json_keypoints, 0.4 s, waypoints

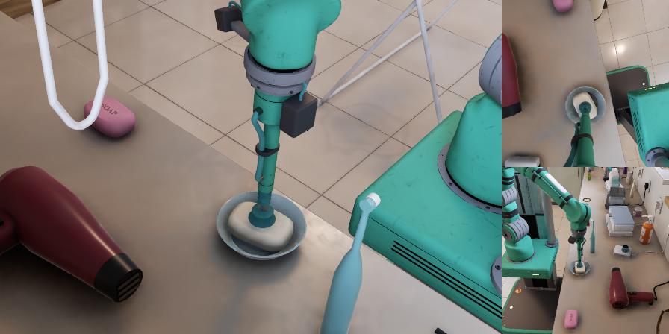R 213 368 846, 0 0 -100, -7 -100 0, 40. Camera -105 814 1425, 45 -59 -67, -75 -66 7
{"arm": {"points": [213.9, 368.0, 966.2, 215.6, 397.9, 846.2, 211.1, 338.1, 846.2]}}

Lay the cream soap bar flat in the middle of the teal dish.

{"arm": {"points": [201.3, 338.1, 1039.0, 215.4, 396.8, 931.0, 211.8, 338.9, 915.7]}}
